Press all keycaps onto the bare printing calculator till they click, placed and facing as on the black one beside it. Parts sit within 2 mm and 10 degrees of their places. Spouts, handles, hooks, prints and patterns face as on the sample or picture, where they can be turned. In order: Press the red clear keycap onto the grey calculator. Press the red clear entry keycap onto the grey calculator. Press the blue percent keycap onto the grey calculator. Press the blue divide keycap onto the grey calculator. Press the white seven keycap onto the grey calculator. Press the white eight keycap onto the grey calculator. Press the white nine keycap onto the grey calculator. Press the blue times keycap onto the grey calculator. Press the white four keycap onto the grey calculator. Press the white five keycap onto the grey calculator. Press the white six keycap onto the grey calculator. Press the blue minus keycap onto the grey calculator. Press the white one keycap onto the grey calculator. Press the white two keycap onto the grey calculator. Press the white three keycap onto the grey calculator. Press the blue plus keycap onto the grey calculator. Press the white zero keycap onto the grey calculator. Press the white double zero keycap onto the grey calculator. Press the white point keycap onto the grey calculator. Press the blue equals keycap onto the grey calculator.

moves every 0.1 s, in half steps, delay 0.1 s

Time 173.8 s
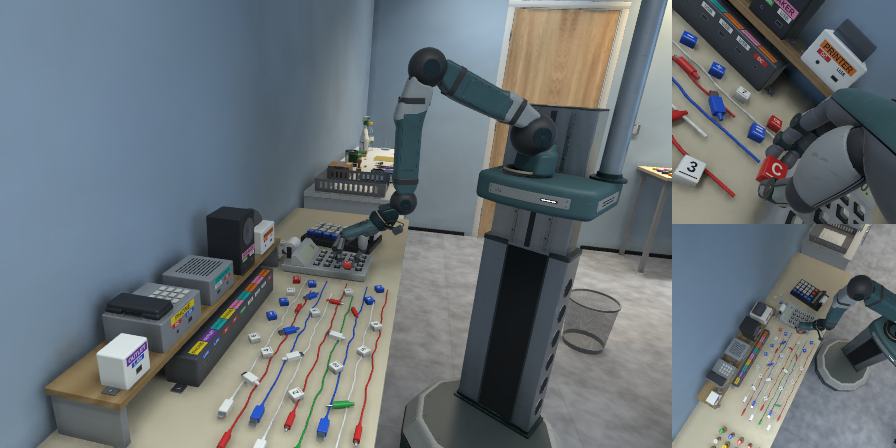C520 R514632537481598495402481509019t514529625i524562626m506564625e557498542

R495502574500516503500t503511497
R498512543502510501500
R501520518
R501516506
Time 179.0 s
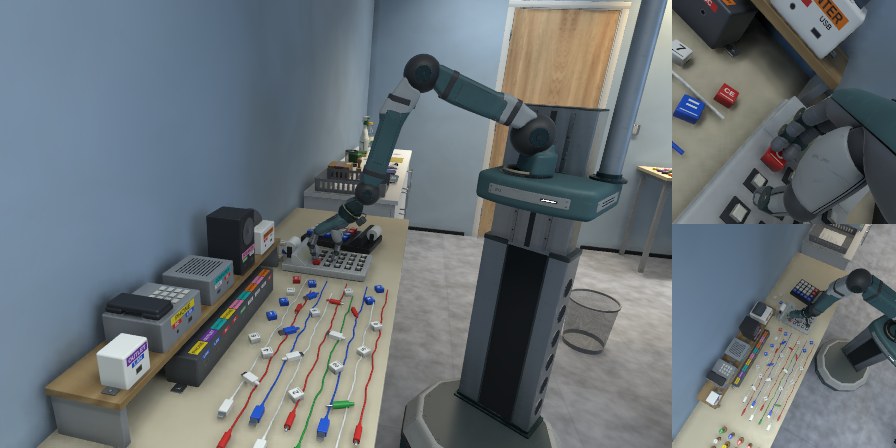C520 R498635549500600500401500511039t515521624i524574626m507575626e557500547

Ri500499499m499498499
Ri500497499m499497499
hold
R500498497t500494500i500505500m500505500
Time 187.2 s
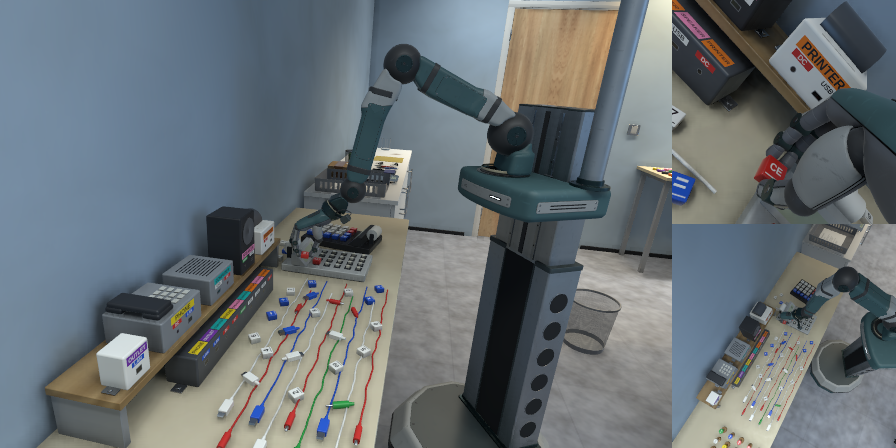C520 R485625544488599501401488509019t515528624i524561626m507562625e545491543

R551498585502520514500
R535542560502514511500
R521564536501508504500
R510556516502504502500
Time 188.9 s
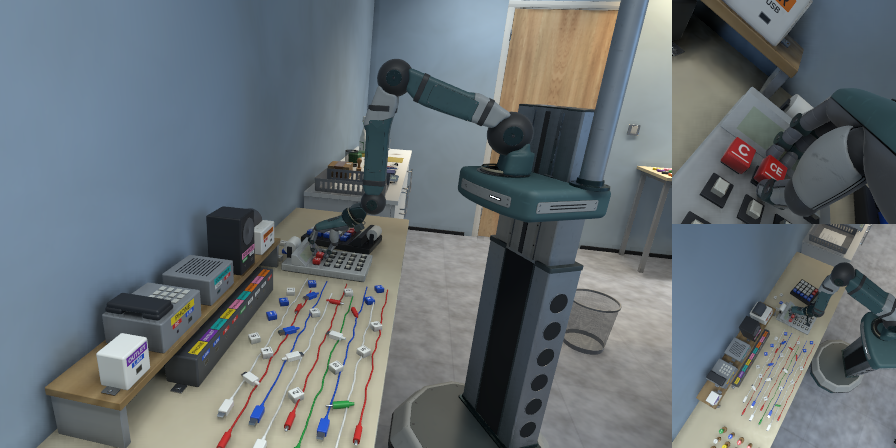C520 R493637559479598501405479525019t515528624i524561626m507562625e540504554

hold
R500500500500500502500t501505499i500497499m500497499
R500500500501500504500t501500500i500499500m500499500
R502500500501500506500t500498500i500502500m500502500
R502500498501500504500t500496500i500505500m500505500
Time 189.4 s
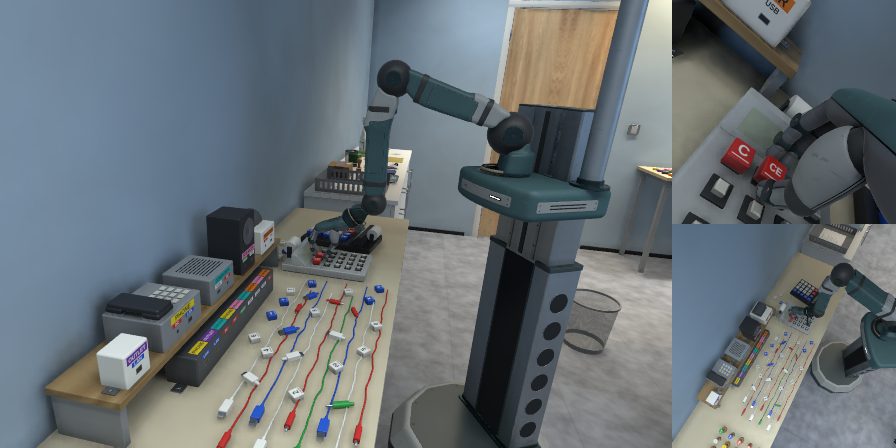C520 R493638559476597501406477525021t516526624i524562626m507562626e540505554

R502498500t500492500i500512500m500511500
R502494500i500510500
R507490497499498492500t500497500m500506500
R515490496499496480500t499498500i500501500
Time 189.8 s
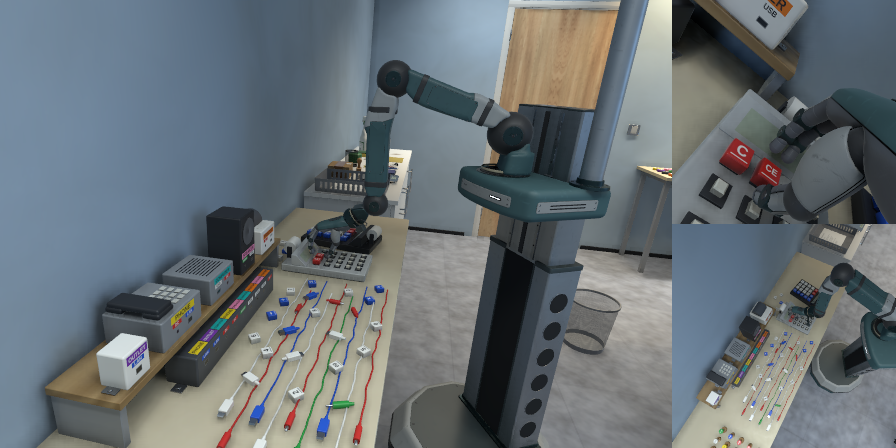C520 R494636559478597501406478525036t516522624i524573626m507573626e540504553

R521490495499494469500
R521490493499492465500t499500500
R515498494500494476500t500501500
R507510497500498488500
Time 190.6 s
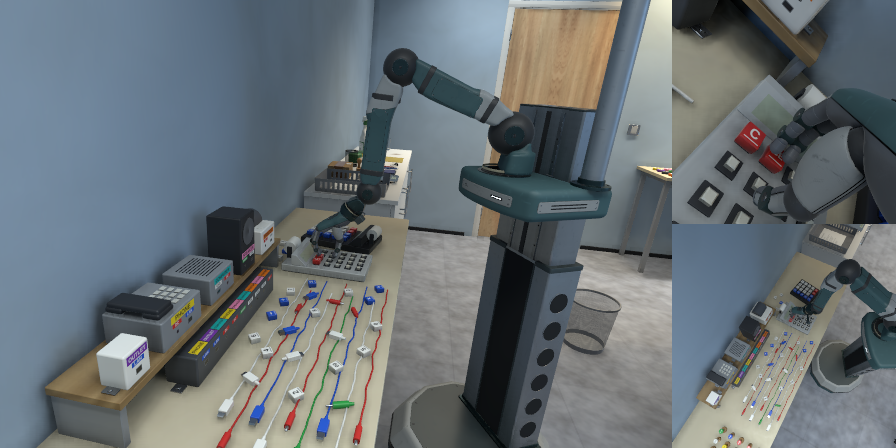C520 R498636558497600500402497520033t515521624i524569624m507570624e542498552

Ri500504501
R508532501i501505502m500504502
R508518499i501506502m500505502
R508504501i501507502m500505503
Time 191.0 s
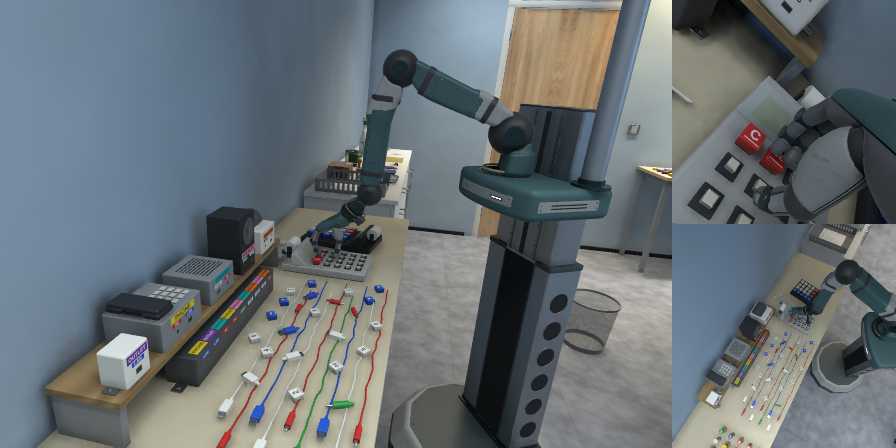C520 R498636558497600500402497520034t515521624i523570624m506571624e543498552

R506494501i501506502m500504502
R502488500m500503502
R500488502i501500500
Ri500497499m500498499
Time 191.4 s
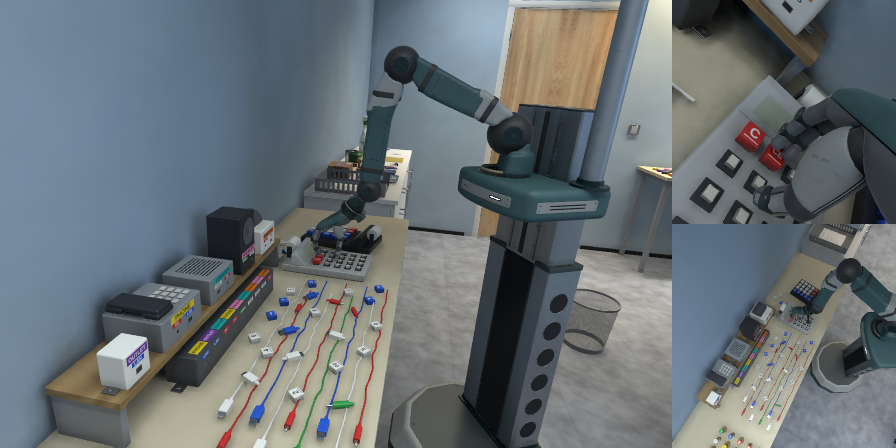C520 R499634558499600500402499520039t515521624i524576626m506575627e544495552

hold
Ri499498500
R500496500500500498500
R498476500499500494500i500499500
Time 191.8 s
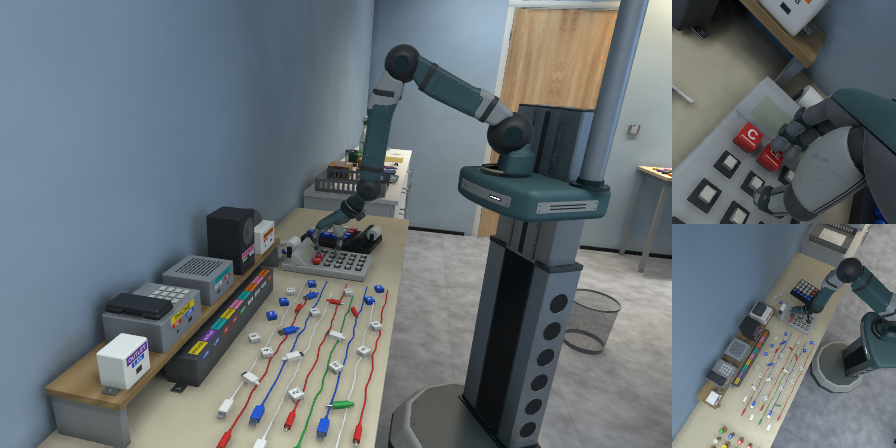C520 R499634558500600500402500520036t515521624i524573626m506573625e544495552

R492456501498500488500
R481444505493500468500
R470440509490500452500
R462446512487502443500
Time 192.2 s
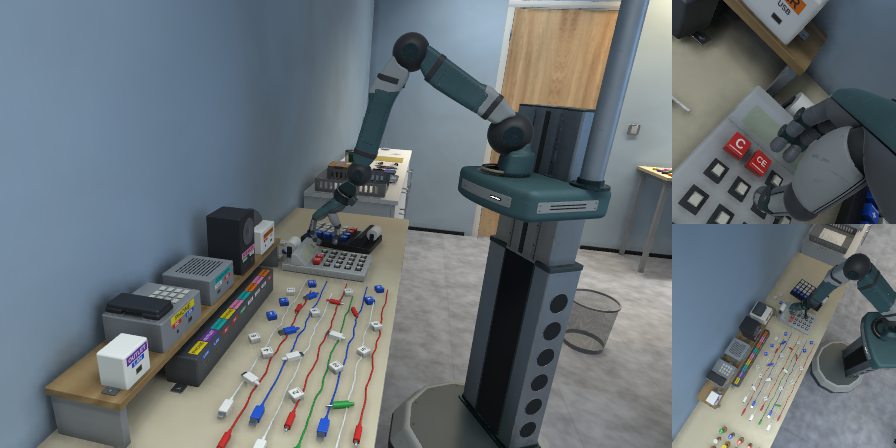C520 R496623559522598496404522520036t515521624i524572625m506573625e550486551

R460456512489502444500
R470472509491500458500
R485486506496500477500
R496496501498500489500
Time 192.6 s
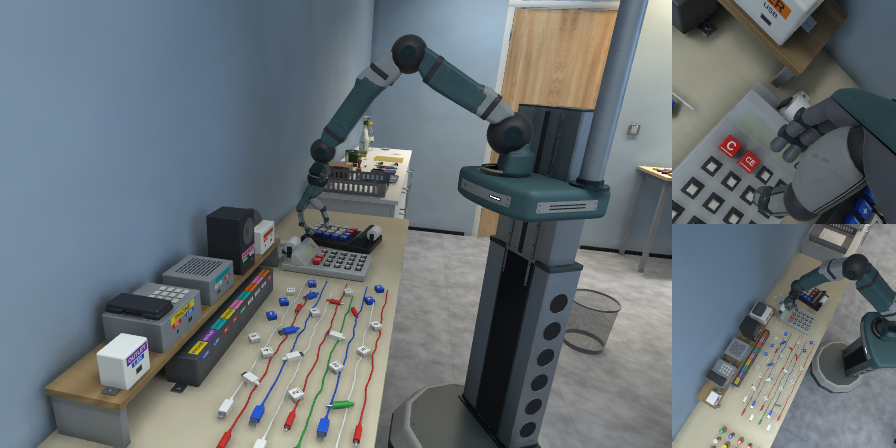C520 R491616560550586489416551518036t515521624i524572625m506573625e547490552

R500498500
hold
hold
Rt504491500i497508500m498509500
Rt505478501i497516501m498514502
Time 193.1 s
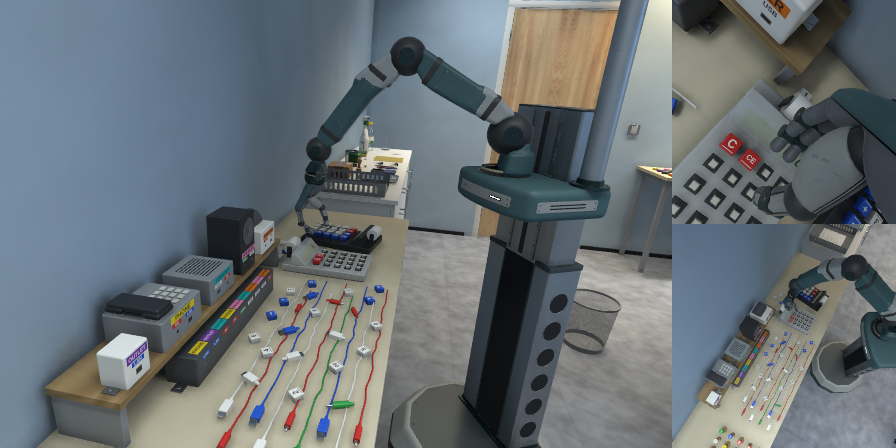C520 R491616560551585489417552518036t515521624i524572625m506573625e547490552

Rt506482501i497516500m499516502
Rt503486501i500516499m500516501
Rt501487499i502516498m500516500
Rt499488498i502516497m500517499
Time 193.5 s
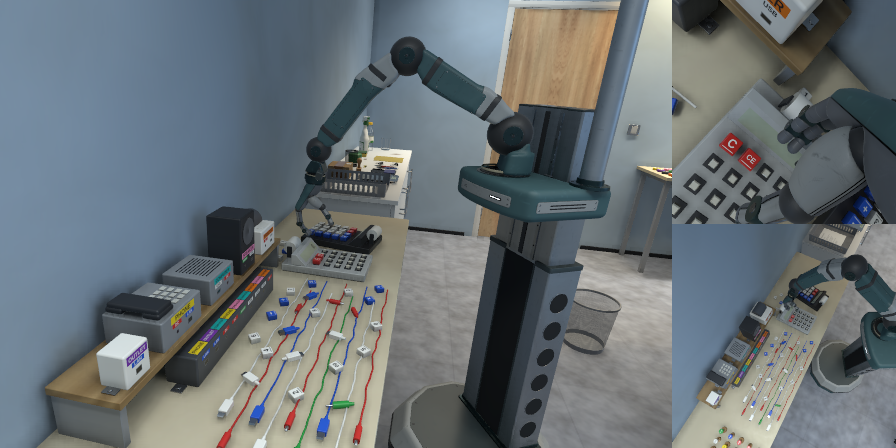C520 R491616560551585489417552518076t521501626i521592625m505592627e547490552

Rt499488498i502516496m500517498
Ri501516495m500513497
Ri501515494
Ri501515493
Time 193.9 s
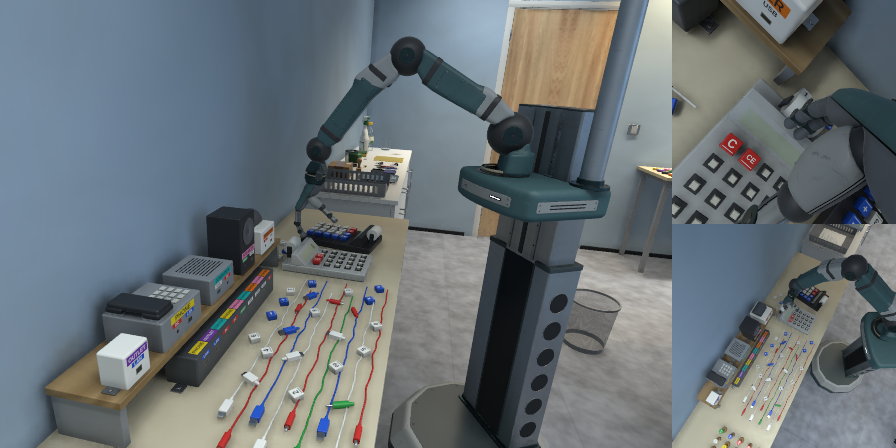C520 R491616560551585489417552518096t520488623i524613621m504611625e547490552

Ri501512493
Ri501510493
R498498500
R488480500500506500500i501506495
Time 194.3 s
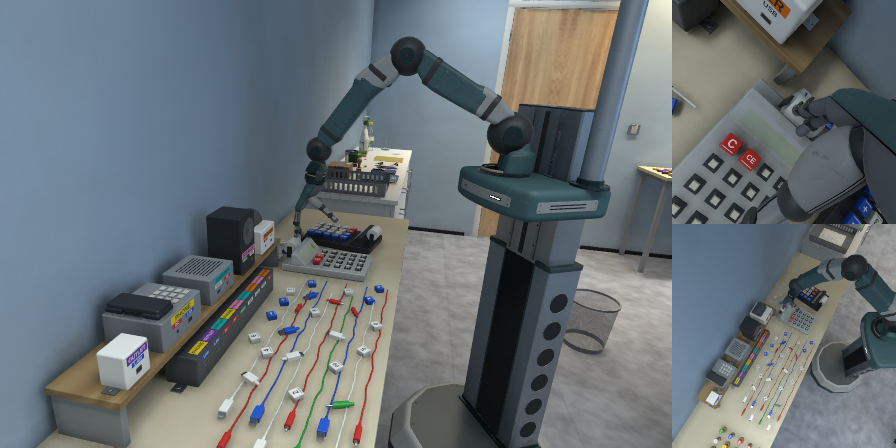C520 R491616560551585489417552518096t520487623i524625614m504613624e547490552

R474466500498514500500
R441476501496530499500i501506495
R413498502496544497500i500506495
R409534502494544497500
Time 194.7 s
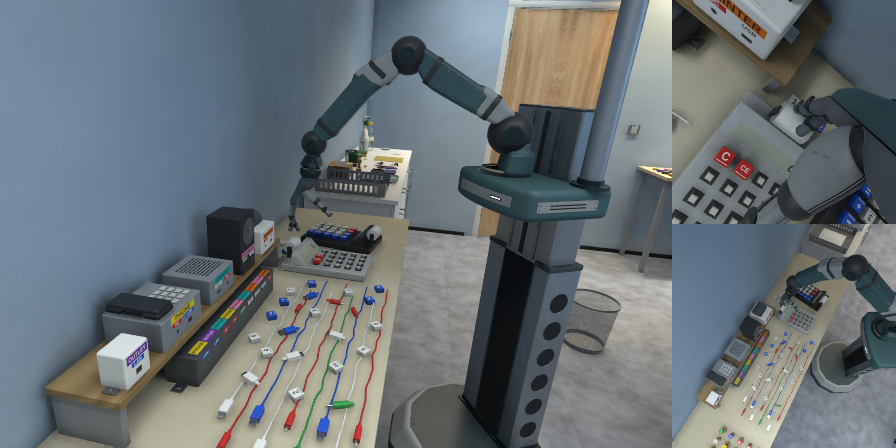C520 R482611560549585480421553530096t520487623i525628612m504613624e544495552

R425560502496536497500i500506495
R459574502498522500500i501506495
R486572500
R498552500i501505495
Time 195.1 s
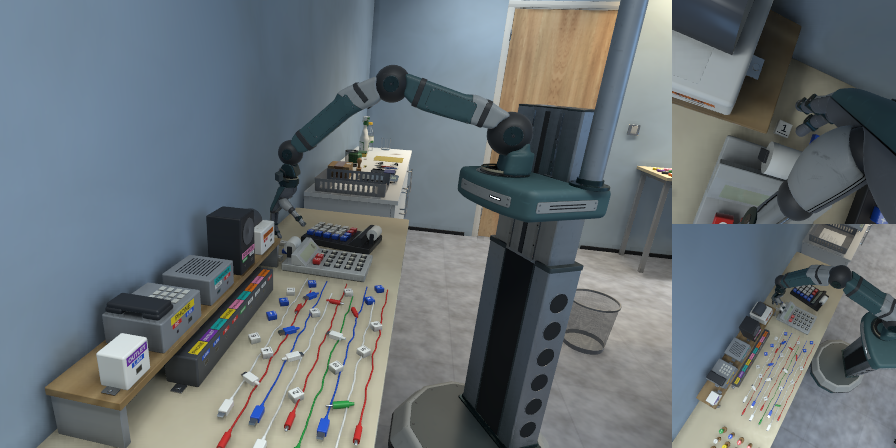C520 R469624560545583467430556545096t520487623i525633608m504613624e537513553

R500530500i500505495
Ri500505495
hold
R500500500i501505495
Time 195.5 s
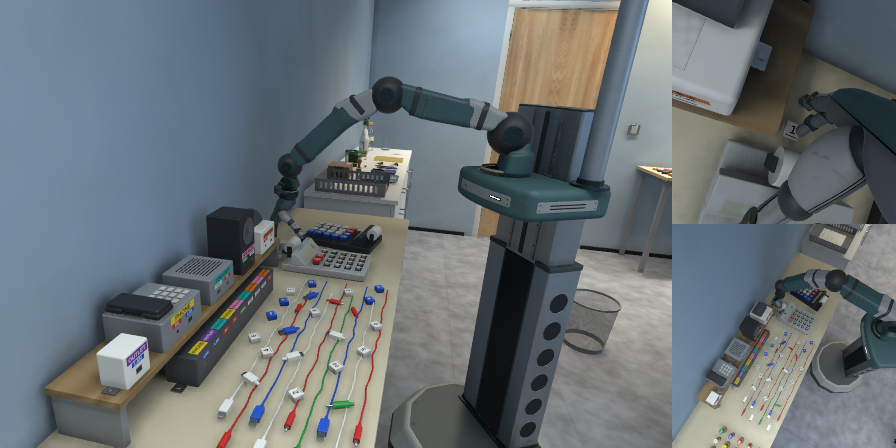C520 R469629560544583467430555545096t520487623i525637605m504613624e536515553

Ri501504495
hold
R500504500i500502498
R500510500i500503497
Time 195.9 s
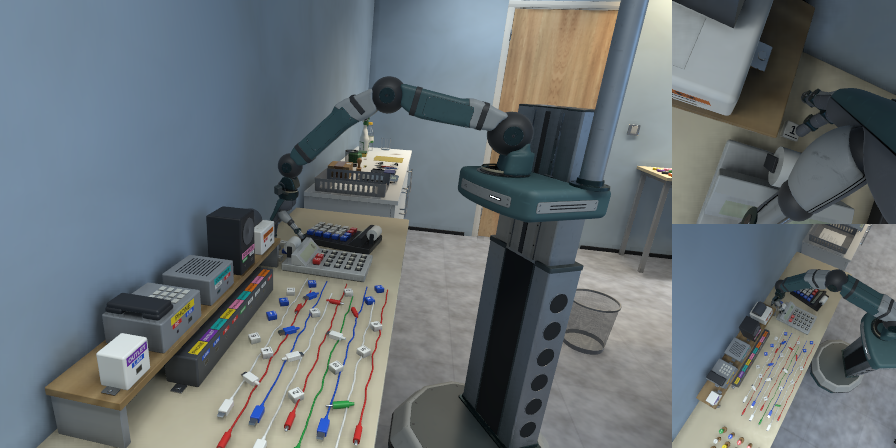C520 R469629560544584467430555545096t520487623i526639603m504613624e536516553

R500520500
R500528500i500501499
R500526500
R500516500i500499501
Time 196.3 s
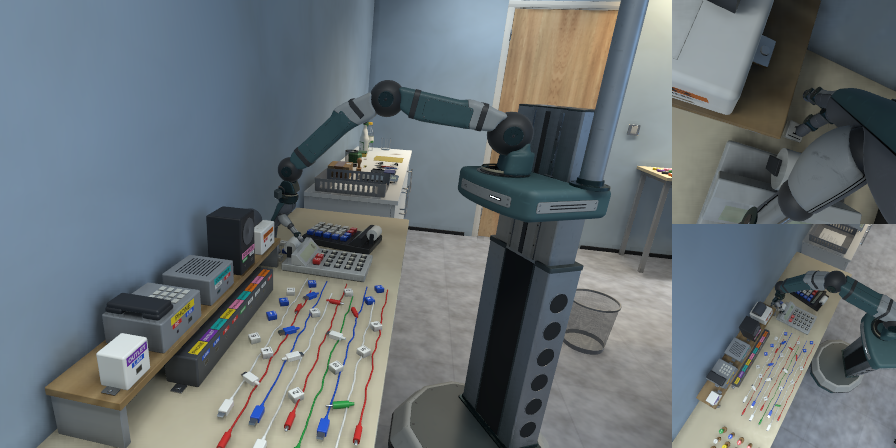C520 R469634560544583467430555545096t520487623i526642600m504613624e535520553

hold
Ri500499501m500502500
Ri500499501m499504500
hold
Rm499505500
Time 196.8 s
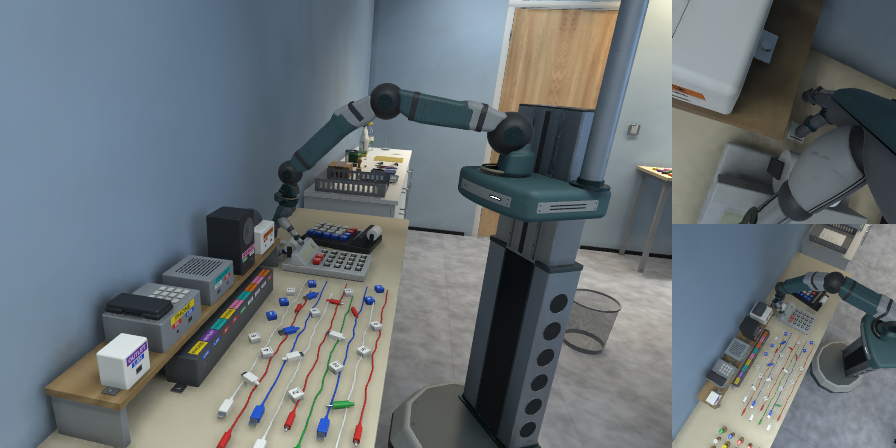C520 R468635560544584468429554546096t520487623i526640601m504612625e535520554

R500506502m499507499
R495506503m499508498
R486506510500502498500m499510497
R477506517498504498500m500511496
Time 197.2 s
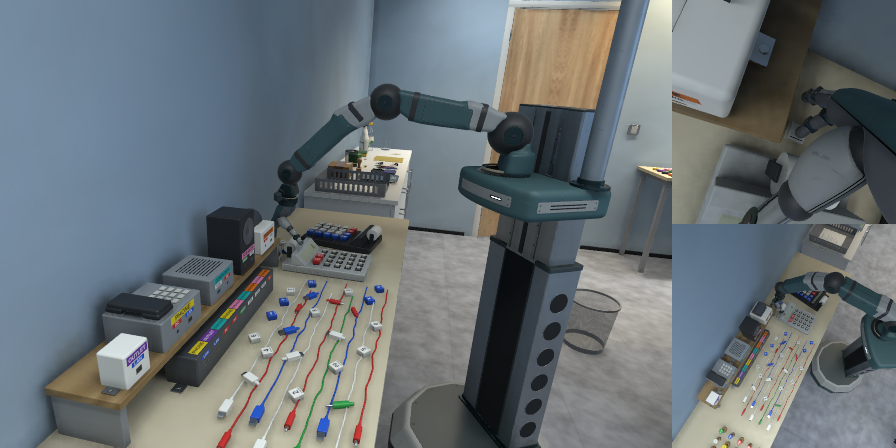C520 R467635561543584468429554546096t520487623i526640601m503613625e535521554

R472508520m501510496
R470508522498504498500m501509496
R472508520m502508497
R475508518m502506498
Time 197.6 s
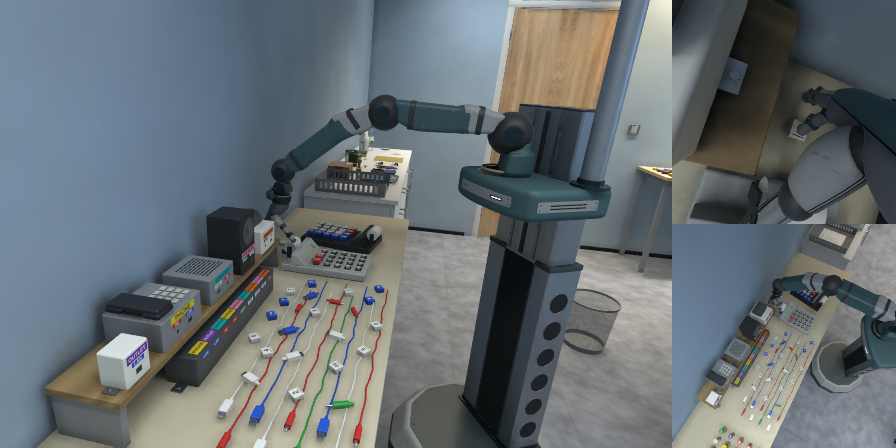C520 R460635566542584466431554548096t520487623i526640601m504616623e535530556

R482508513m501503500
R491508507498502498500m500501501
R498508502m499499502
Rm498499502
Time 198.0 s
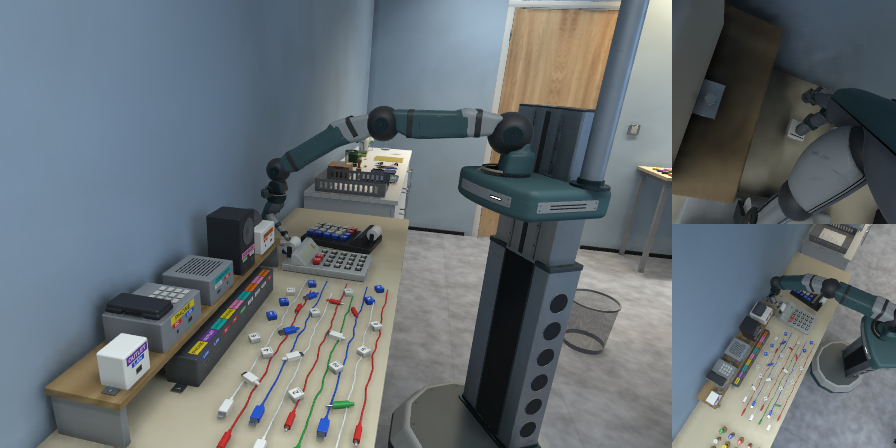C520 R457635568542584466431554548096t520487623i526640601m505613624e535536557

Rm497500502
Rm496501501
R507504497499500496500m495503500
R516486503499496496500m496504498
R526468512501488496500m499507496
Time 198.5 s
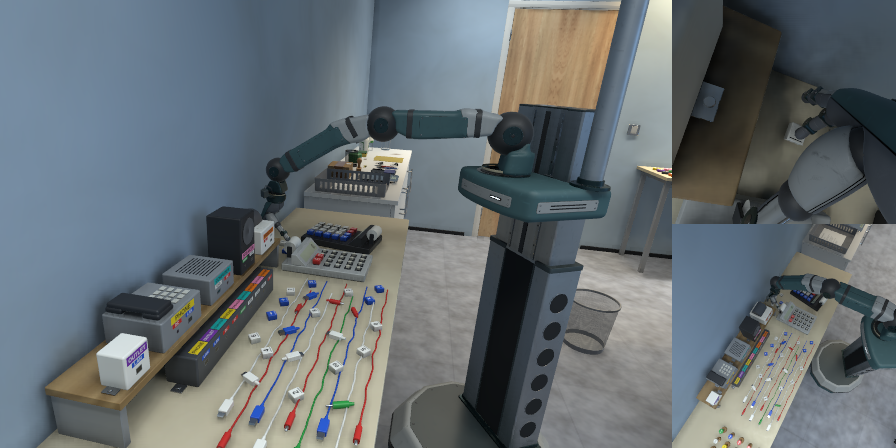C520 R458634568542584466431554548096t520487623i526640601m501612626e535533557

R554466531502470498500m502503497
R580482547502456498500m503499499
R572494544503462496500m503497501
R548500530502474498500
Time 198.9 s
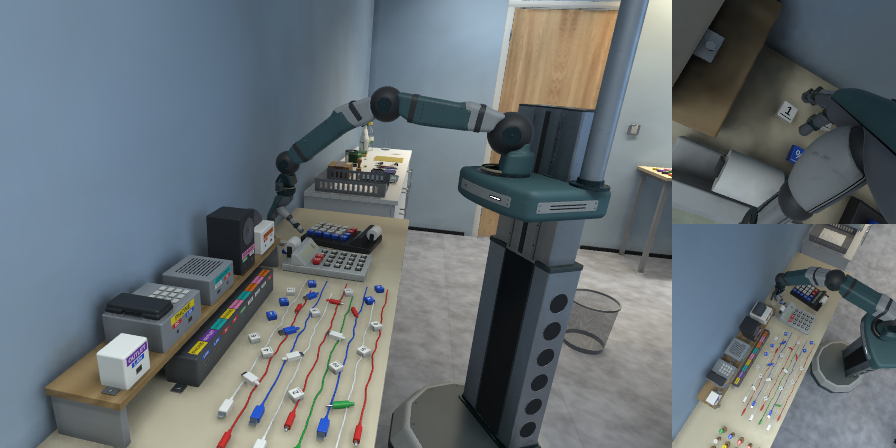C520 R470629576550584479422554532096t520487623i526640602m503615623e538517561

R522500514
R507500505500496498500
hold
hold
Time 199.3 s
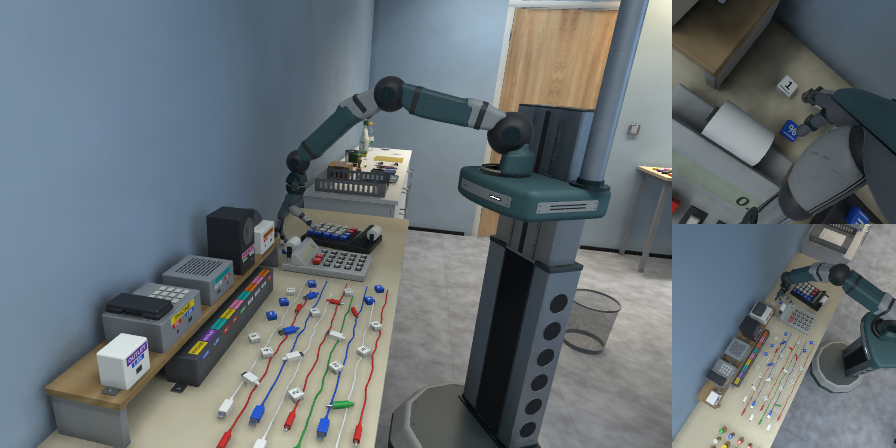C520 R475629579552584484420555525096t520487623i526640602m504614624e539516562

hold
hold
R498504500
R496510499
R498520500
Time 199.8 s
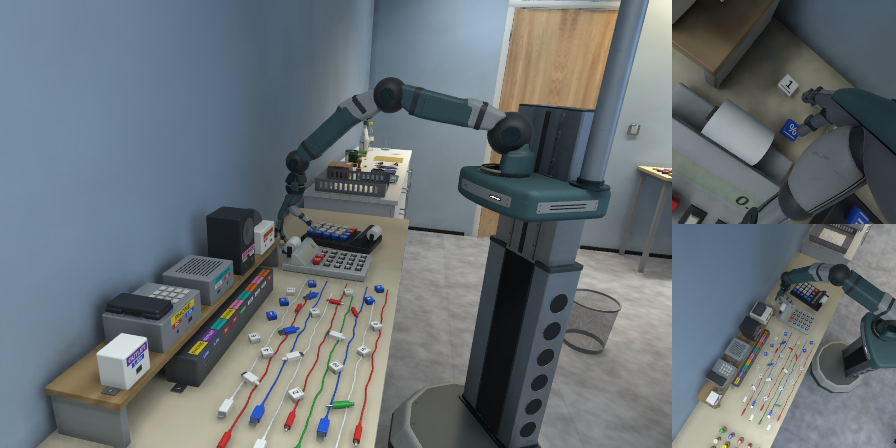C520 R475630579552584483420555525096t520487623i526640602m504614624e538517562

R500528500
R500524502
R500514502
R500508500
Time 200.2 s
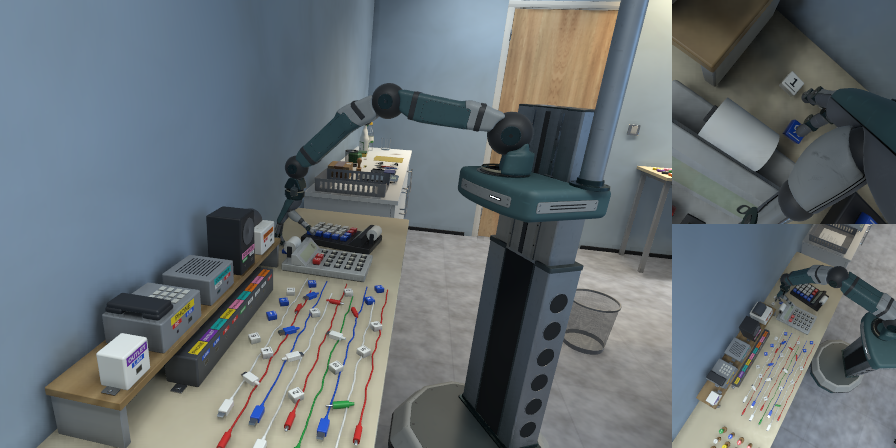C520 R474635579552584483420555525096t520487623i526640602m504613624e538520563

hold
hold
Rm500503500
Rm500504500
R506502501
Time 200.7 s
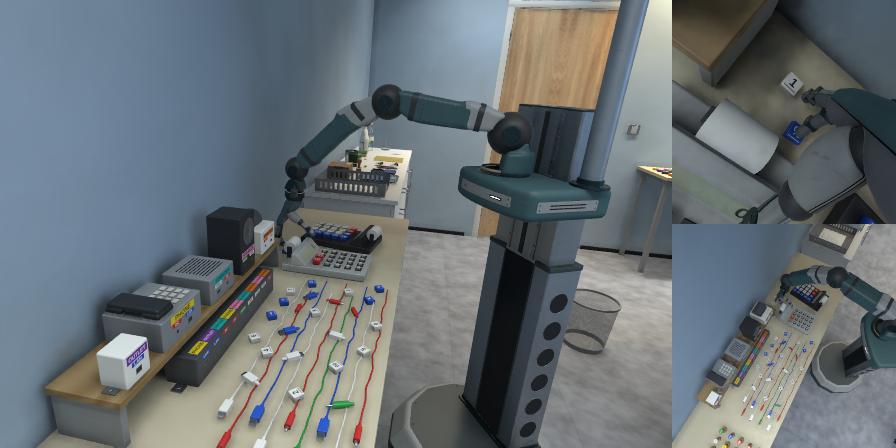C520 R474635579551584484420554526096t520487623i526640602m504612625e538520563

R507504505500502498500m500505500
R514504514500504498500m499506499
R523506522498506498500
R526506526498506498500m498505498
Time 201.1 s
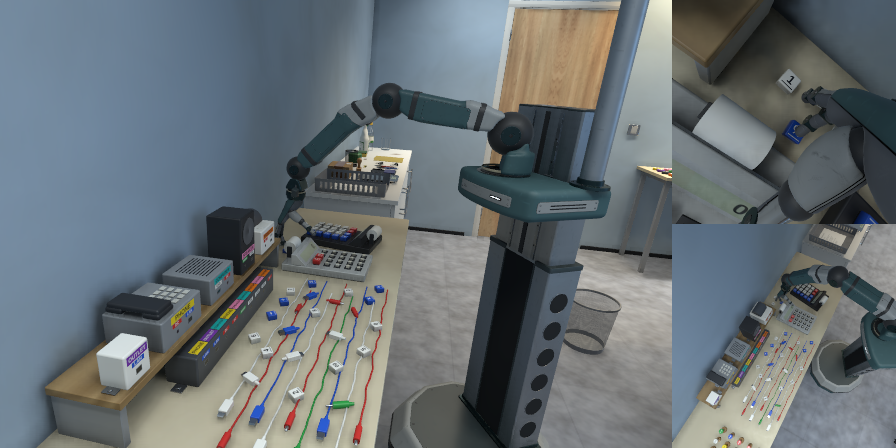C520 R476635581550585483420553527096t520487623i526640602m505614625e539519564

R528508529499506496500m497503498
R528508529499508496500m496500498
R526508526499508496500m495498499
R521506520m496496501
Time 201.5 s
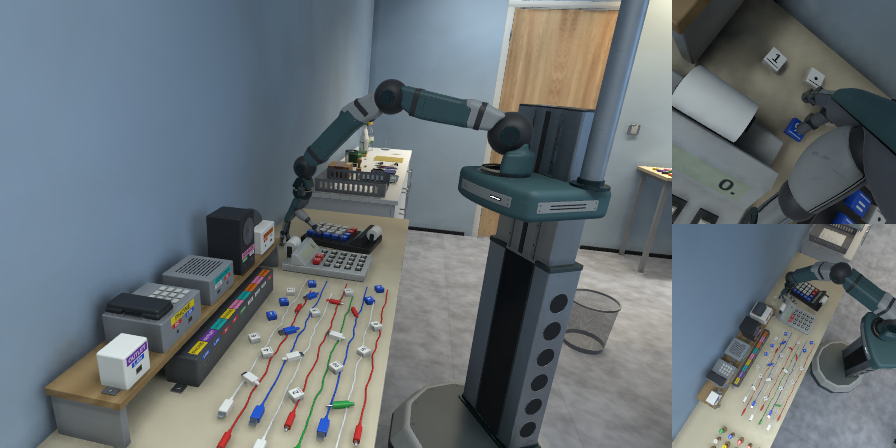C520 R480635587550585481421553531096t520487623i526640602m503615623e540516568

R513504510m498496503
R506504503498502498500m500496504
R504504501m504497503
Rm506501502
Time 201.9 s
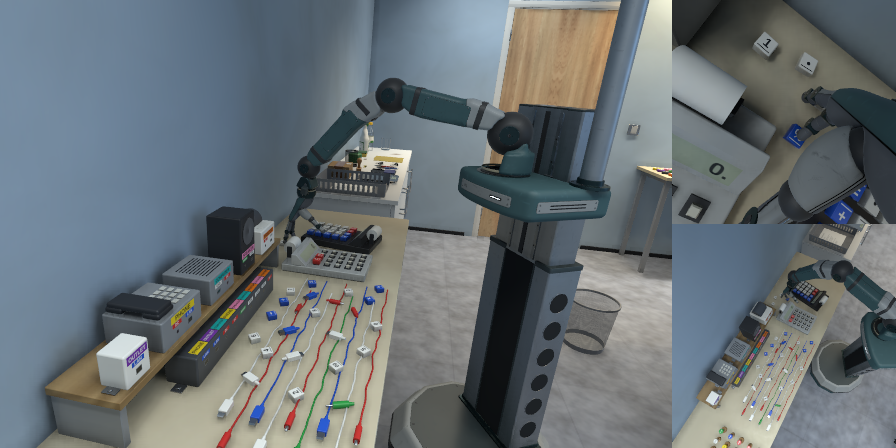C520 R482635589549584480422553532096t520487623i526640602m501608626e541516569

Rm508508499
Rm507515495
R500492500502500502500m504514495
R493472503504500511500m498513495
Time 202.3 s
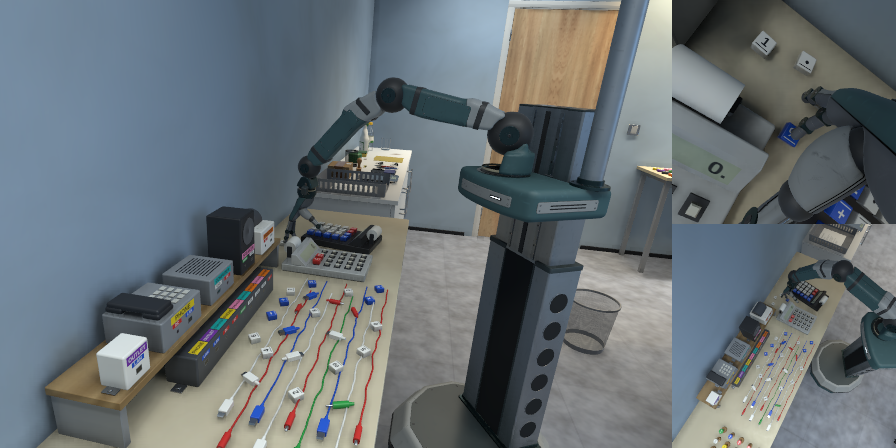C520 R483635589549585480422553532096t520487623i526640602m509611626e541515569

R486460510509500520500m493507496
R484460514512502528500m494497500
R486474512510502526500m497494502
R491488507506500513500m500493503
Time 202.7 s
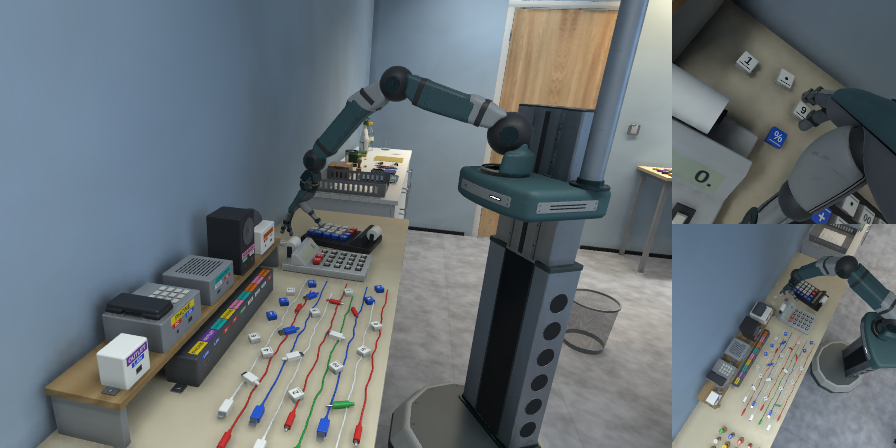C520 R479628592534593485415537536096t520487623i526640602m504619622e544505568

hold
hold
hold
Rt495501500i498475519m502493501
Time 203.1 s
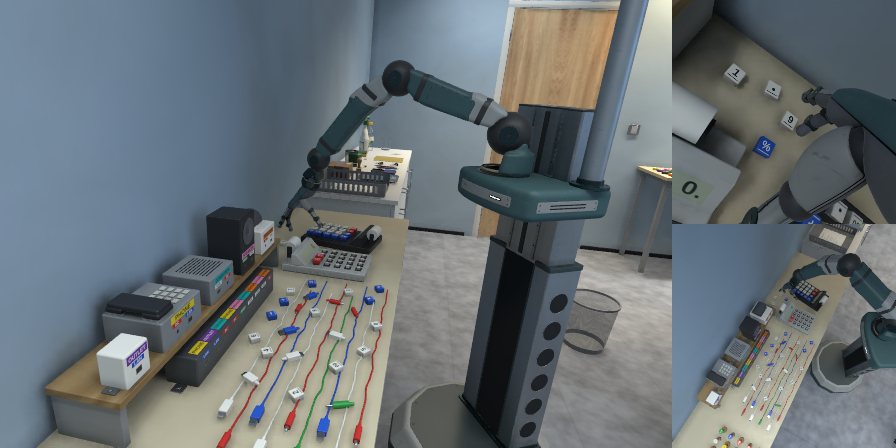C520 R478627592532594487413534536096t520487623i526640602m504614624e545504568

Ri498470521
Rm502494501
Rt499500500
Ri500493503
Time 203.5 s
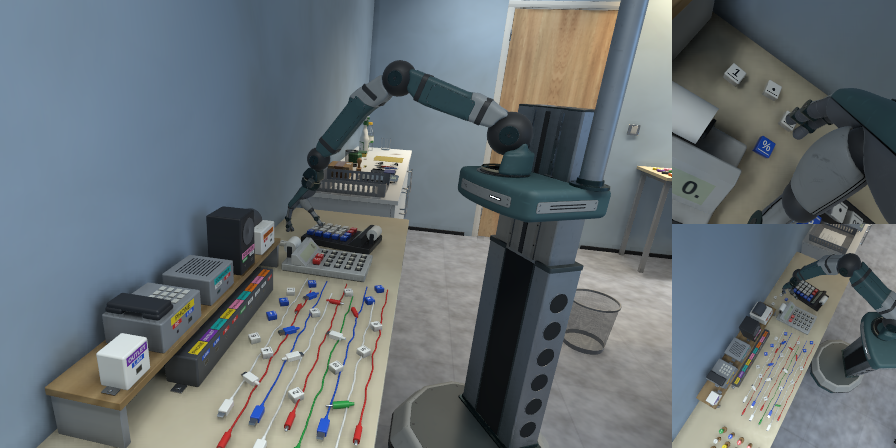C520 R478627592532594487413534536096t515488623i524611622m506607625e545504568

Ri500495502
hold
hold
hold
R498502502503500507500t500511502i500492502m500494500
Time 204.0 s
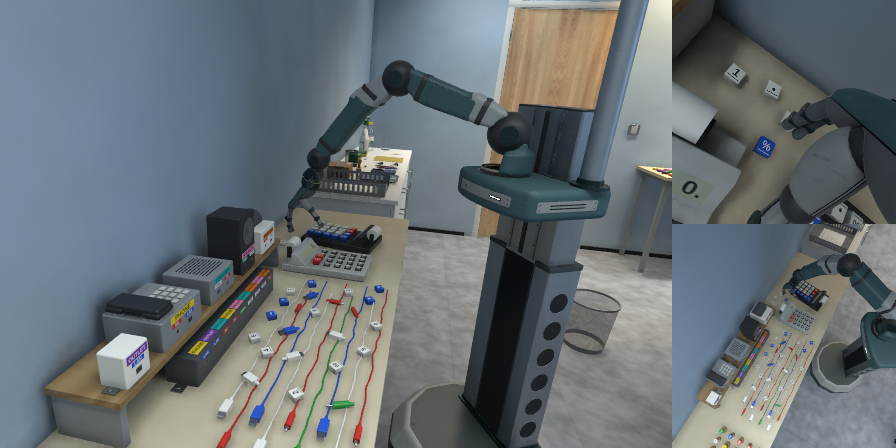C520 R478627592532594487413534536096t515488623i524606624m507607626e545504568

R491506503506498513500t500517502i500484502m500488500
R485520506514496529500i500485501
R476538508520494540500t500511500i500490500m500489500
R478556509520494540500t500509499i500491499m500488499
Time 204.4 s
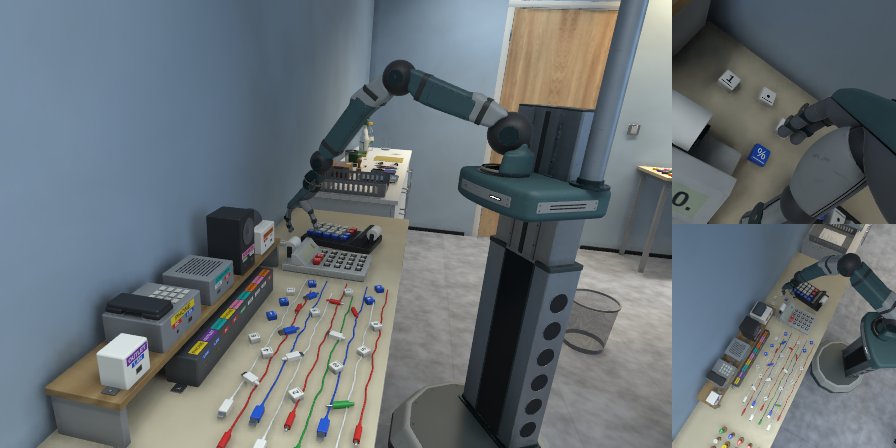C520 R475630593517598494409518536074t515503625i524590626m506596626e544505568

R483562507517494531500t500510500i500490500m500488500
R491548503511496520500t500504500i500491500m500488500
R496528499t500504500m500495500
R500512500t500502500m500495500
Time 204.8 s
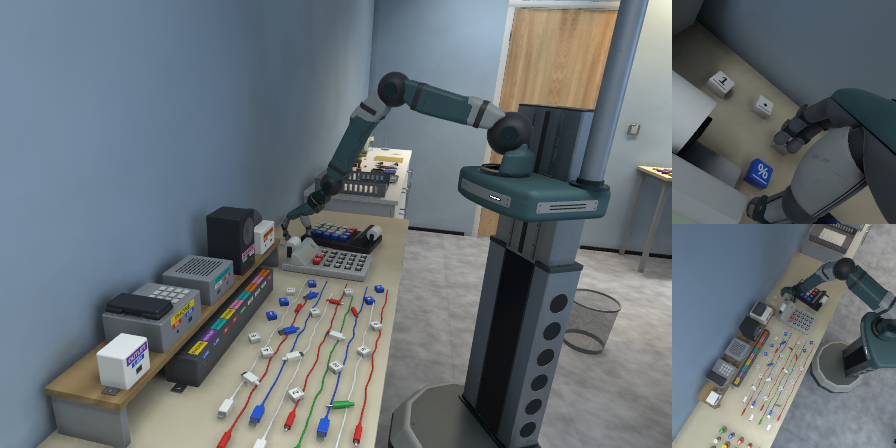C520 R471641595498600505406497534053t515512625i524580626m506581625e542514569

R500504500t500503500m500498500
Rt500501500i500498500m500498500
Rt500507499i500495499m500496499
R500502500t500504500i500494500m500495500
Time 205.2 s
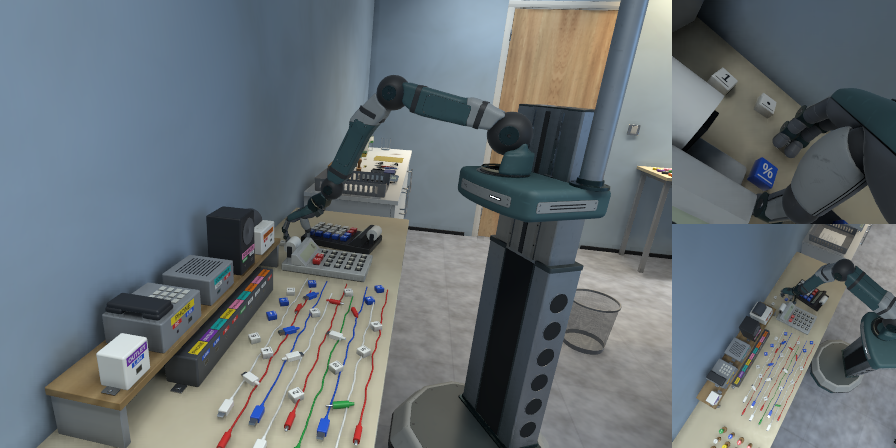C520 R471642595498600505406496534049t515515625i524578626m506579625e541514569

R498508500t500504500i500495500
R498514502t500504500i500496500m500496500
R498518502i500495500m500495500
R498516502t500504500i500495500
